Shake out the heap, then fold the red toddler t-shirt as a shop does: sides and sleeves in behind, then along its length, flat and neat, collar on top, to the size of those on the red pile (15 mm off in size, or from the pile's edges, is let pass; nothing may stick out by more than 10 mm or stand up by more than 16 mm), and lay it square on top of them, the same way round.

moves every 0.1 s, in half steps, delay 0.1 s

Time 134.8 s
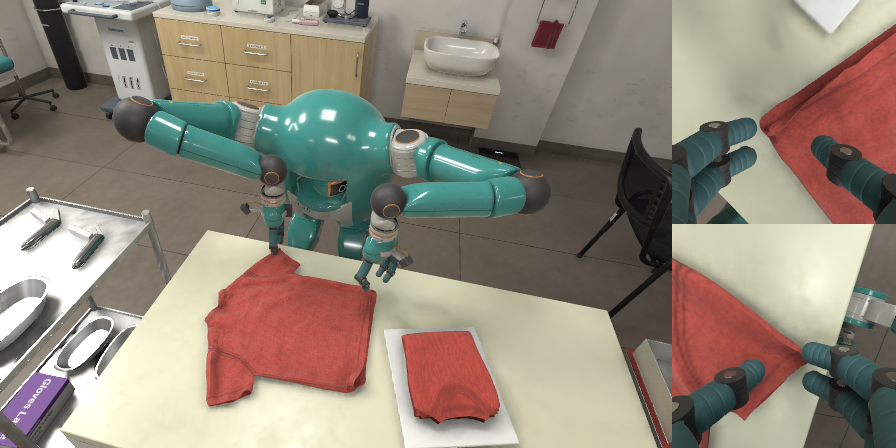C540 R469686447500600500497500600027t500477645i512521647m488521647e400599447 L533679410500600500424500435038t500528646i512473647m488473647e606617421

L505538519500510500500
R499500498500498500500 L502512506
R500500500
hold
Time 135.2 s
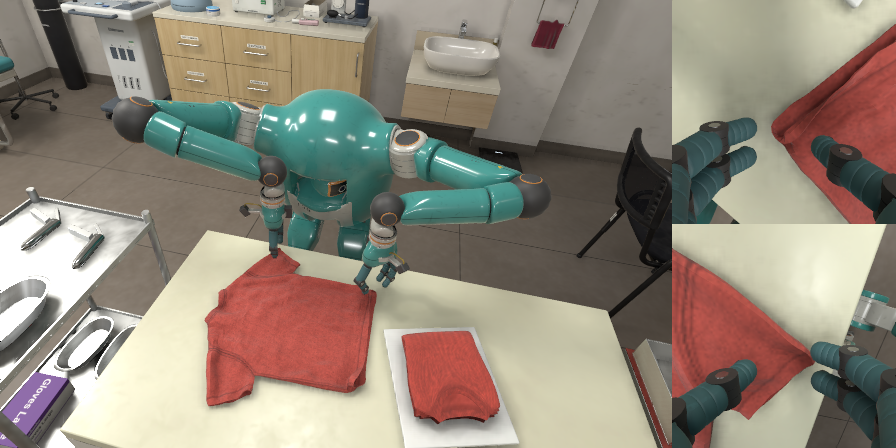C540 R469686446500600500495500600038t500472646i512527647m488527647e400600447 L534686414500600500420500440038t500528646i512473647m488473647e607620422

R501502502 L500502500
R500512508 L500514500
R499524513 L499524498
R500518508 L499518498
hold
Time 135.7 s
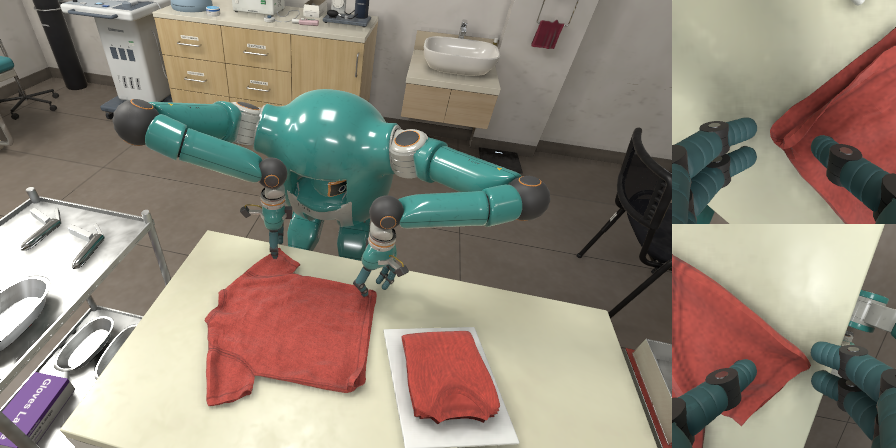C540 R469688447500600500495500600038t500472646i512527647m488527647e400601446 L534689414500600500420500440038t500528646i512473647m488473647e607621421

R501500502
hold
R500502500
R498506501 L500504500
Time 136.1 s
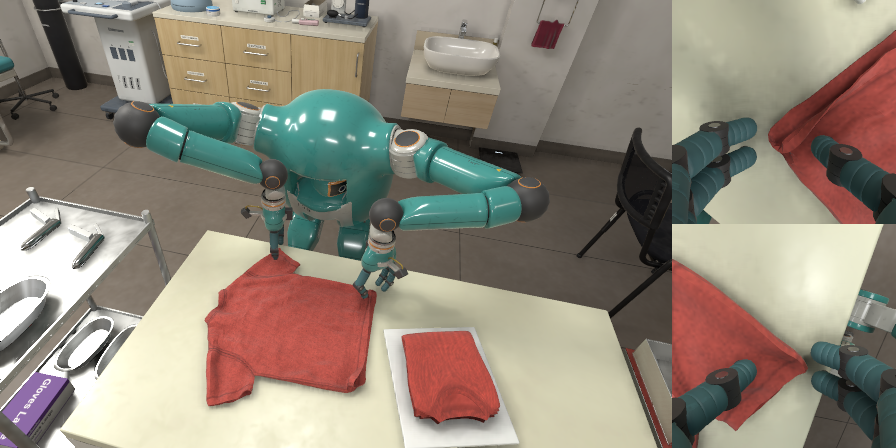C540 R469689448500600500495500600038t500472646i512527647m488527647e400602446 L534689414500600500420500440038t500528646i512473647m488473647e607622421

R498508501 L498508501
R500510500 L499512502
R499512498 L501512502
R499512498 L500510500
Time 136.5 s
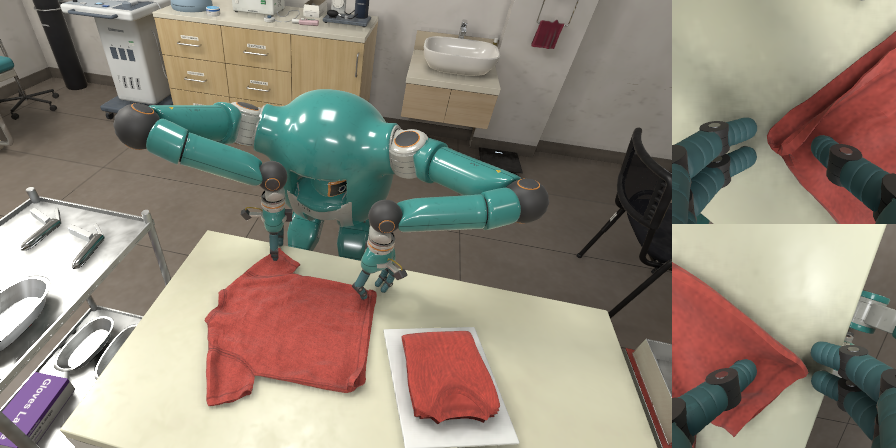C540 R469691448500600500495500600038t500472646i512527647m488527647e400603445 L534691414500600500420500440038t500528646i512473647m488473647e607622421

R500510500 L500510500
R500500500 L500500500
hold
hold
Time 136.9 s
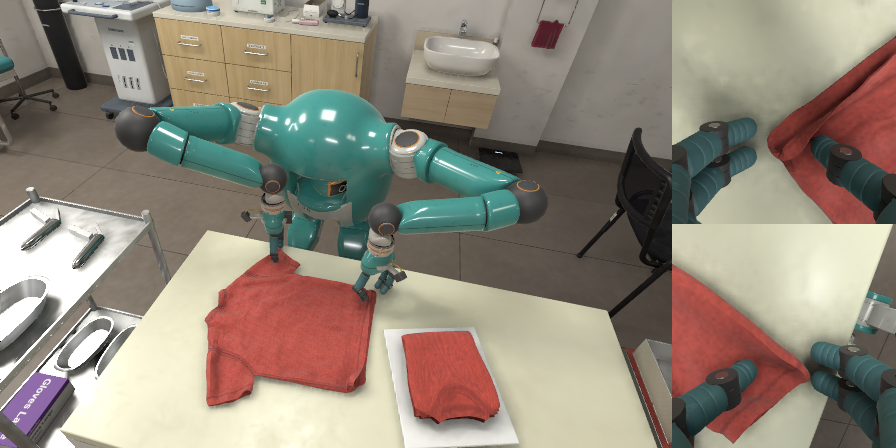C540 R469692448500600499495501600038t500472645i512527647m488527647e400604445 L534692414500600500420500440038t500528645i512473647m488473647e607623421

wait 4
R500502500
L500504500
R500504500
L500506500
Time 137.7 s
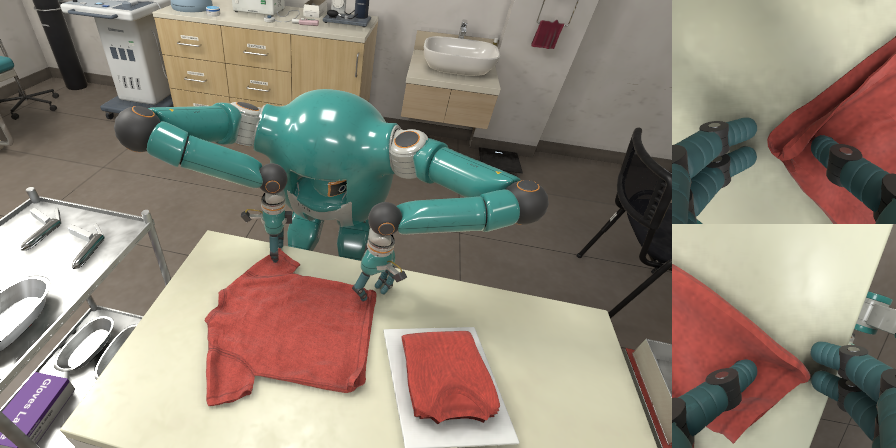C540 R469692448500600499495501600038t500472645i512527647m488527647e400604445 L534692414500600500420500440038t500528645i512473647m488473647e607623421

R500506500t500499501 L500506500
Rt500500501i500498500m500498500 Lt500499500i500502500m500502500
R500504500t500504500i500495500m500495500 Lt500496501i500506500m500506500
R500504500502500499500t500505500i500495500
Rt500505500i500495500m500495500 L500506500502500499500t500495500i500506500m500506500
